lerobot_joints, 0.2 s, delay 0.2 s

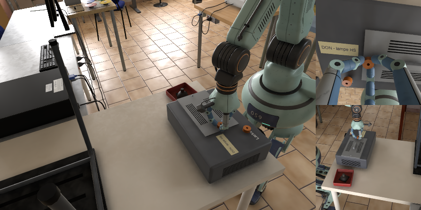R joints 2 2 122 1 44 132, 360 -12 123, 0 0 -100, -70 -72 0, 18, tips 0 -17 146, 15 6 146, -11 12 146. Torso joints 137. Base. Camera 825 254 664, -46 -60 -65, -74 67 -9
{"j1.pos": 1.9, "j2.pos": 2.4, "j3.pos": 121.5, "j4.pos": 0.6, "j5.pos": 44.5, "j6.pos": 132.0, "grip.pos": 13, "thumb_x.pos": 0.0, "thumb_y.pos": -17.5, "thumb_z.pos": 146.4, "index_x.pos": 15.4, "index_y.pos": 6.4, "index_z.pos": 146.2, "middle_x.pos": -11.1, "middle_y.pos": 12.4, "middle_z.pos": 146.1, "t1.pos": 137.5, "forward.pos": 0.0, "left.pos": 0.0, "turn_left.pos": 0.0}

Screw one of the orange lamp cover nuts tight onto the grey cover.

{"j1.pos": 1.9, "j2.pos": 2.2, "j3.pos": 121.6, "j4.pos": 0.6, "j5.pos": 44.5, "j6.pos": 154.5, "grip.pos": 1, "thumb_x.pos": 0.0, "thumb_y.pos": -3.2, "thumb_z.pos": 139.2, "index_x.pos": -5.7, "index_y.pos": 2.3, "index_z.pos": 135.7, "middle_x.pos": 0.3, "middle_y.pos": -9.9, "middle_z.pos": 134.1, "t1.pos": 137.5, "forward.pos": 0.0, "left.pos": 0.0, "turn_left.pos": 0.0}
